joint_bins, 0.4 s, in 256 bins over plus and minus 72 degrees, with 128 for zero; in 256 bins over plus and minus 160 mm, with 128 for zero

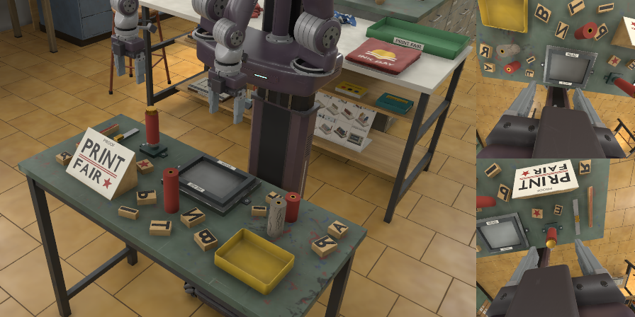R joints 19 13 20 123 0 25 -18, 339 -284 297, 0 0 -100, 0 -100 0, 74. L joints -20 12 21 121 0 26 17, 341 87 301, 0 0 -100, -4 -100 0, 74. Torso joints 841. Base. Camera 1274 763 937, -69 -46 -56, -59 81 5

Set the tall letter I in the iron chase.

105 156 131 104 129 120 140 201 163 143 140 125 128 108 35 201 128 128 128 128
